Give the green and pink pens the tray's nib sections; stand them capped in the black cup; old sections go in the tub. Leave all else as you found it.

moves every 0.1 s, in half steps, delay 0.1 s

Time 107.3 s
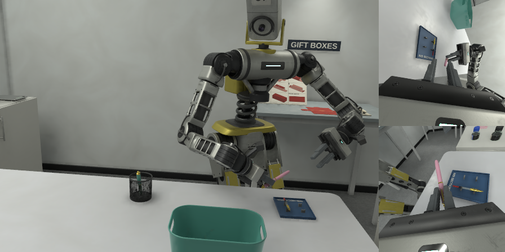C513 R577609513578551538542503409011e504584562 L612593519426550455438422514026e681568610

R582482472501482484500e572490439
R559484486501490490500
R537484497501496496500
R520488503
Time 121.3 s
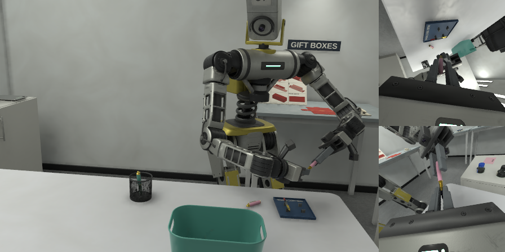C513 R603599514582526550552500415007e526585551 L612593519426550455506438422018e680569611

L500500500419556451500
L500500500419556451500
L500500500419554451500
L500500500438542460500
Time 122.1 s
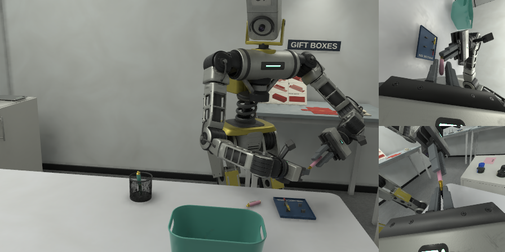C513 R603599514582526550552500415007e526585551 L612593519426550455439422511018e681567610

L500500500500500500482
hold
hold
hold
L500500500520488511500
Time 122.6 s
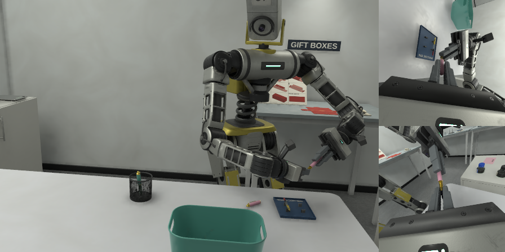C513 R603599514582525551552500415007e526585551 L612593519426550455439422512010e681567610

L500500500551466531500
L500500500572450544500
L499500501578446549500e492510506
L499498501579446551500
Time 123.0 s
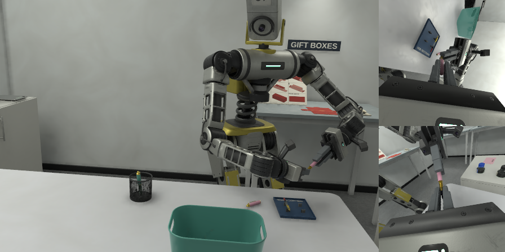C513 R603599514582525551552500415007e526585551 L612593519427551455457414474010e681568610

L499498499581446549500
L499498499581446549500
R500502500 L499498499579444551500
L500498500579444551500
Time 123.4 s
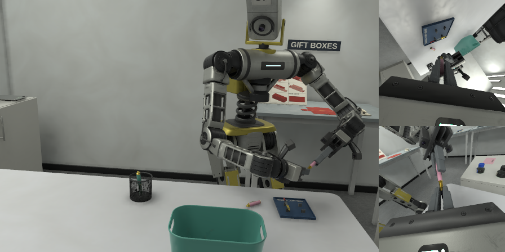C513 R603599514583525550552500415007e526585551 L612594519427551455514447416010e679569610

L499496499579444551500
L499496499579444551500
L499496499579444551500
L500498497578444549500
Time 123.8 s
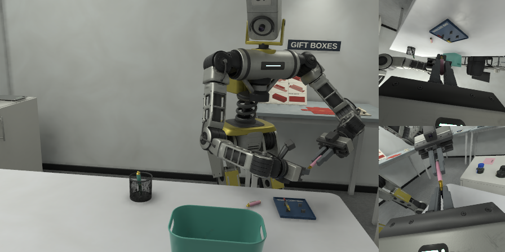C513 R603599514583525550552500414007e526585551 L612594519426551456554504416010e679570611

L500498497578444549500
L501498496579444551500
L503498497579442551500e489512506
L503498497578442549500
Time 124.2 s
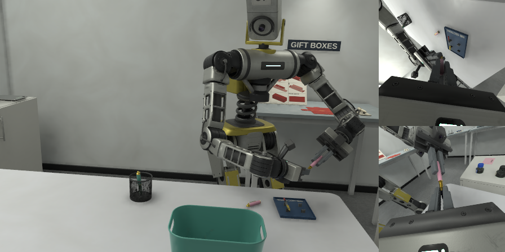C513 R603599514583525550551500414007e526585551 L611593520426551456565571472010e677572611

L503498497578442549500
L501498496579444548500
L504500496579444548500
L504500496579442548500
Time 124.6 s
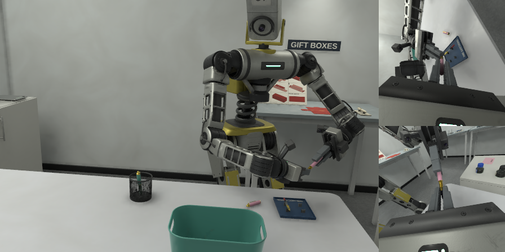C513 R603599514583525550551500414007e526585551 L611593520426551456533585542010e675573612

L503502497579442548500
L503500497579442548500
L503502497579444548500
L503502497581444549500
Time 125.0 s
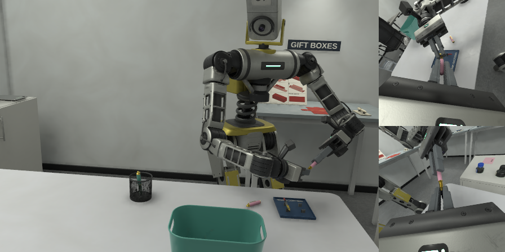C513 R603599514583526550552500414007e526585551 L611593520426550455480547586010e673575612

L504502499581444549500
L504502499579444548500
L503502500579444548500
L501502499564456538500e484510504
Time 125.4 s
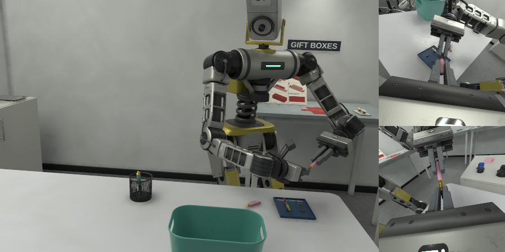C513 R603599514583526550552500415007e526585551 L611593519426550455440480577010e671577613

L501502499533478518500
hold
hold
hold
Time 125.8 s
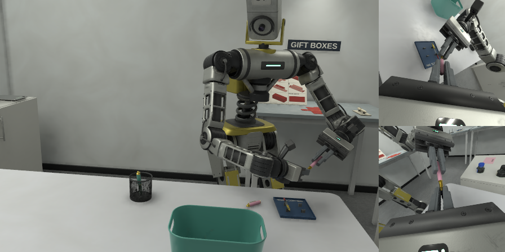C513 R603599514583526550552500415007e526585551 L611593519426550455434456561010e670577613

L500502500499498499510
L500502500499498499508
L500500500500500500500
hold
L500500500483512489500
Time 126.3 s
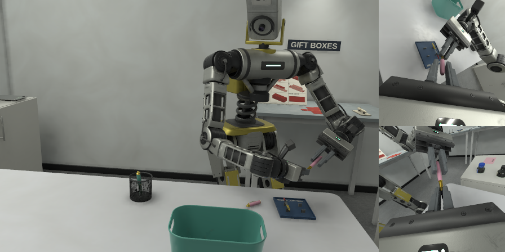C513 R603599514582525551552500415007e526585551 L612593519426550455433457561018e670578613

L500500500450534470500
L500500500428548456500
L500500500419554451500
L500498500419554451500
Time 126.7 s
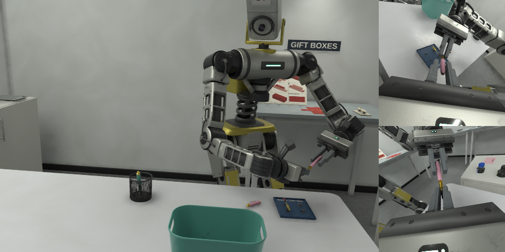C513 R603599514582526551552500415007e526585551 L612593519426550455443491582018e671577613

L500500500419554451500
L500500500421554449500
L500500500419554451500
L500500500419556451500
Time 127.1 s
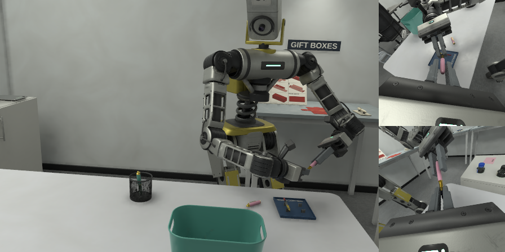C513 R603599514582526550552500415007e526585551 L612593519427550454494562578018e674574612

L500500500419556451500
L500498500419554451500
L500500500419554451500
L500500500419554451500
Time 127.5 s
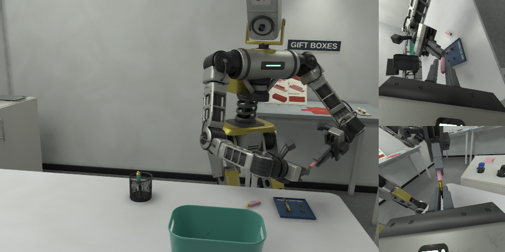C513 R603599514582526550552500415007e526585551 L612593519426550455539586531018e676573612

L500500500419554451500
L500500500419554451500
L500500500419554451500
L501500501421554449500
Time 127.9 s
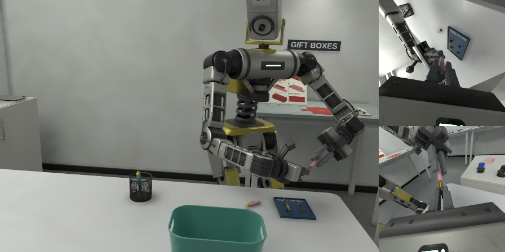C513 R603599514582526550552500415007e526585551 L611593519426550455567563461018e677571611

L500500500421554449500
L500500500421556452500
L500500500421556452500
L500500500419554451500
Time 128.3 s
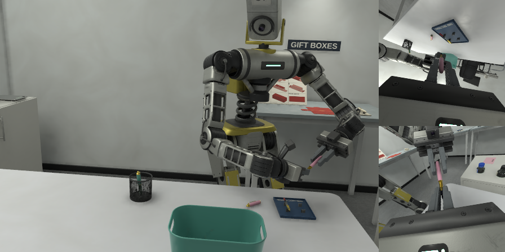C513 R603599514582526550552500415007e526585551 L612593519426550455553502415018e679570611

L500500500419554451500
L500500500419554451500
L500500500419554451500
L500500500419556451500
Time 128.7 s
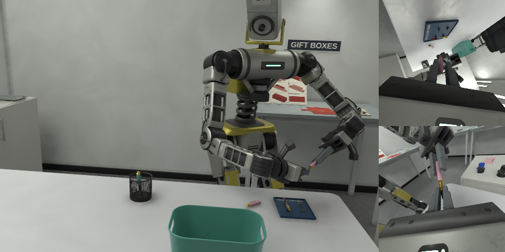C513 R603599514582526550552500415007e526585551 L611593519426550455500433426018e680569611

L500500500421556449500
L500502500421554449500
L500500500419554451500
L500500500436542462500
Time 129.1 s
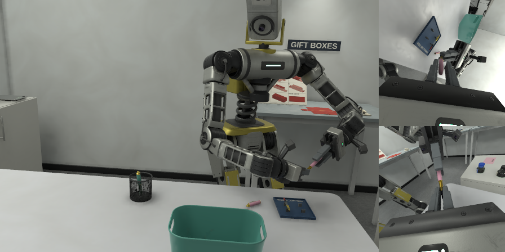C513 R603599514582526550552500415007e526585551 L611593519427551455455414476018e681568610

L500500500470522482500
L500500500493506496500
hold
hold
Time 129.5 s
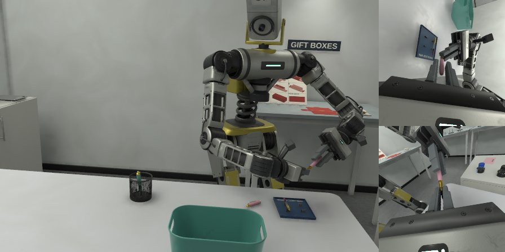C513 R603599514582526550552500415007e526585551 L612593519426550455440421510018e681567610

L499500501500500500482
hold
hold
hold
L500500500518488510500
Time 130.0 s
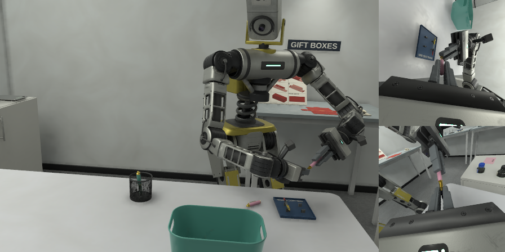C513 R603599514582525551552500415007e526585551 L611593519426550455440421510010e681567610

L500500500550466530500
L500500500572452544500
L500500500579446551500
L500500500581446549500e492510503
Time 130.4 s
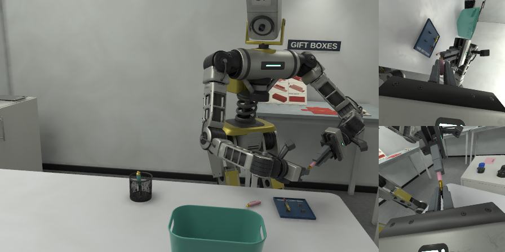C513 R603599514582525551552500415007e526585551 L612593519427551455457414473010e681568610

L499498501581446549500
L497498500579446551500
L499498499579444551500
L499498499579444551500
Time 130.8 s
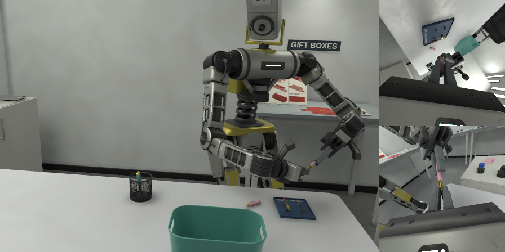C513 R603599514583525551552500415007e526585551 L612594519427551455515447416010e679569611

L499496499579446551500
L499496499579446551500
L500496497579444551500
L500498497579444551500
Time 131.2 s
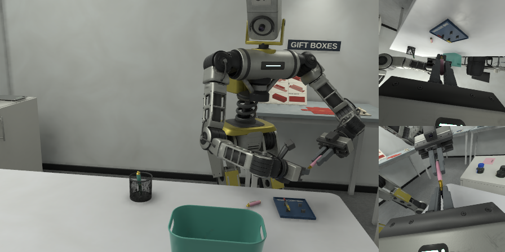C513 R603599514583525550552500414007e526585551 L612594520426551456558513419010e678570611

L500498497578444549500
L500498497578442549500
L500498497578442549500
L501498496578444549500
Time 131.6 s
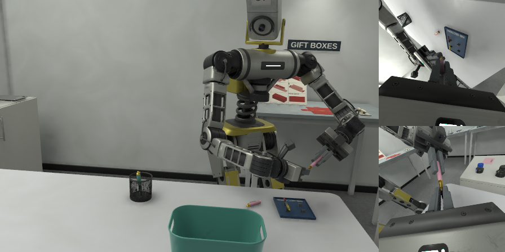C513 R603599514583525550551500414007e526585551 L611593520426551456567565464010e678571611

L503498494578444549500
L503498494581442549500
L503500497579442548500
L503500497579442548500
